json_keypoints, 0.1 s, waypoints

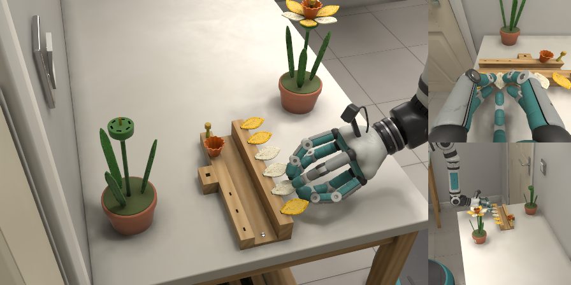R 641 5 61, 91 0 -42, -34 -59 -73, 29, tips 0 -23 147, 21 -7 147, 14 18 147, -13 18 147, -22 -7 147. Base. Camera 945 543 704, -20 -71 -68, -96 27 0
{"arm": {"points": [532.2, 5.6, 110.8, 649.6, 19.8, 78.9, 632.8, -9.2, 42.5], "thumb": [0.0, -22.9, 146.7], "index": [21.4, -6.9, 146.7], "middle": [13.6, 18.2, 146.8], "ring": [-13.4, 18.3, 146.7], "little": [-21.8, -7.2, 146.6]}, "base": [0.0, 0.0, 0.000]}

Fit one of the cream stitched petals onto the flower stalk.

{"arm": {"points": [536.7, 4.9, 108.4, 653.1, 16.8, 74.6, 639.1, -7.9, 43.7], "thumb": [0.0, -18.4, 146.7], "index": [16.6, -5.9, 146.7], "middle": [10.6, 14.4, 146.7], "ring": [-10.4, 14.3, 146.7], "little": [-16.8, -5.3, 146.5]}, "base": [-0.5, 0.5, 0.000]}
